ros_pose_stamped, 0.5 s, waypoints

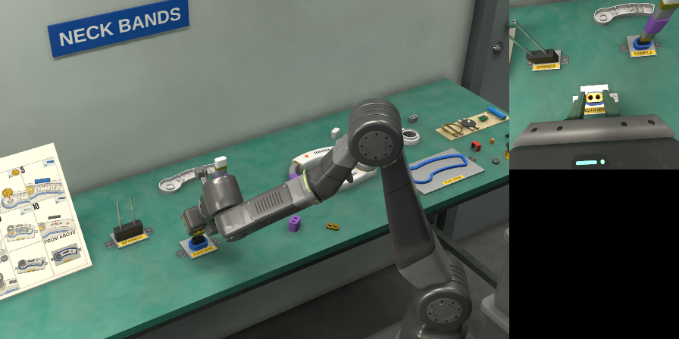R 508 359 865, 59 0 -81, 0 -100 0, 31. Base. Camera -733 936 1974, 71 -42 -57, -51 -86 0
pose: {position: {x: 0.5077, y: 0.3589, z: 0.8646}, orientation: {x: -0.951, y: 0.002, z: -0.309, w: 0.001}}
gripper: {position: 0.0310}
base: {forward: 0.0000, left: 0.0000, turn_left: 0.000}

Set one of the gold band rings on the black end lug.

pose: {position: {x: 0.5093, y: 0.3595, z: 0.8525}, orientation: {x: -0.951, y: 0.002, z: -0.309, w: 0.001}}
gripper: {position: 0.0000}
base: {forward: 0.0000, left: 0.0001, turn_left: 0.000}
